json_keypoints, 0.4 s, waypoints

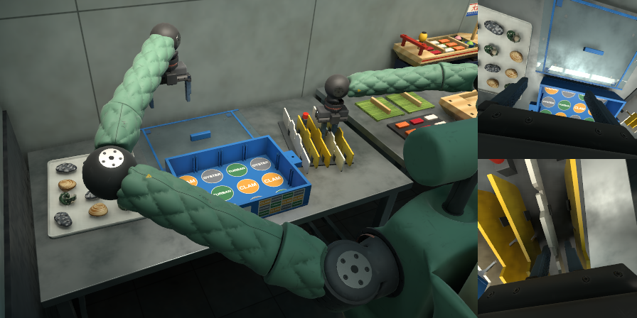R 726 -184 44, 0 0 -100, -27 -96 0, 28. L 834 393 253, 0 0 -100, 0 -100 0, 110. Base. Camera -316 689 929, 71 -34 -61, -41 -91 4
{"right": {"points": [726.7, -184.2, 164.1, 733.0, -160.9, 44.1, 720.0, -207.3, 44.1]}, "left": {"points": [834.2, 392.7, 373.1, 834.0, 327.9, 253.0, 833.9, 457.9, 253.2]}, "base": [0.0, 0.0, 0.000]}

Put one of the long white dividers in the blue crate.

{"right": {"points": [726.2, -183.4, 147.4, 728.8, -173.5, 27.4, 723.4, -192.8, 27.4]}, "left": {"points": [833.7, 392.9, 373.2, 833.5, 328.1, 253.1, 833.4, 458.1, 253.3]}}
